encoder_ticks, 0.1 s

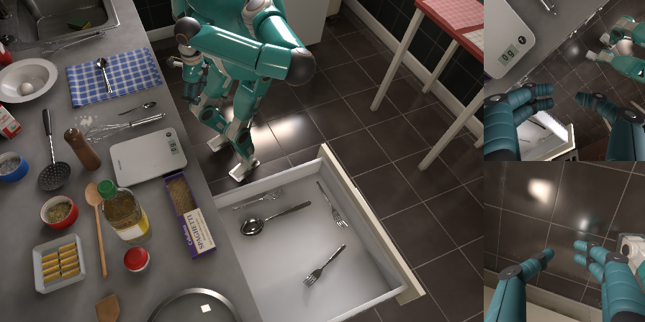R joints 9 28 -94 42 5 -22 3, -102 -346 328, -19 -12 -97, 1 99 -13, 30, tips 0 -24 146, 12 22 147, -12 22 147. L joints 88 90 -49 128 -71 98 -89, 356 276 1038, 0 1 -100, -87 -49 -1, 28, tips 0 23 130, 12 -22 131, -12 -22 131. Torso joints 450. Base. Camera 748 937 1832, -35 -41 -84, -75 66 0
2149,2361,976,2530,2110,1799,2079,30,0,-24,146,12,22,147,-12,22,147,3051,3076,1485,3509,1243,3160,1041,28,0,23,130,12,-22,131,-12,-22,131,450,0,0,2048

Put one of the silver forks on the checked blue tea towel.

2148,2362,977,2533,2108,1796,2081,30,0,-25,146,12,23,147,-12,23,147,3049,3080,1486,3510,1244,3158,1038,28,0,24,130,12,-22,131,-12,-22,131,450,7,33,2083
